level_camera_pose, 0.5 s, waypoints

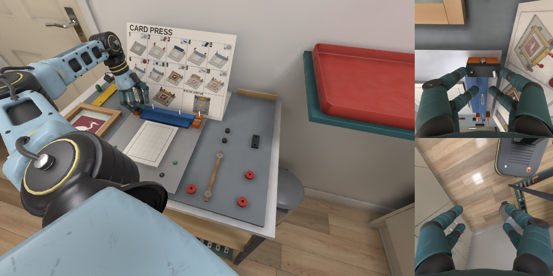R 429 379 -119, -1 100 0, -77 0 64, 70, tips 19 -43 131, 19 43 131, -19 43 131, -19 -43 131. L -259 465 566, 23 97 -7, 28 0 96, 52, tips 18 33 131, 19 -35 131, -19 -17 129, -19 17 129. Base. Head 47 50. Camera 532, 0 77 64, 100 0 0
R607595220499600500423500564070t500500500i500500500m500500500r500500500 L435616391523597493528500596052t500500500i500500500m500500500r500500500 B500500500 E500500

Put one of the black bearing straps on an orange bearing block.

R607595220499600500423499564070 L435616391524597493529500596074t500510500i500490500m500480502r500520502
